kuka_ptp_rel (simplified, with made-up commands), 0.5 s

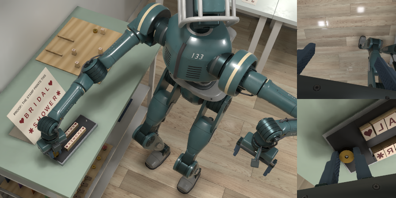R joints 67 13 -50 28 -131 84 110, 633 -250 38, 1 0 -100, -98 19 -1, 26. L joints -42 84 68 120 100 -115 27, 296 433 302, 0 0 -100, 0 -100 0, 110. Torso joints 381. Base. Camera 1044 499 1456, -50 -35 -79, -63 78 5

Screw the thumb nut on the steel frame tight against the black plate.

R: PTP_REL {A1 -0.42, A2 -0.15, A3 1.81, A4 0.25, A5 -1.68, A6 0.27, A7 31.09}
R: GRIP(12.1)
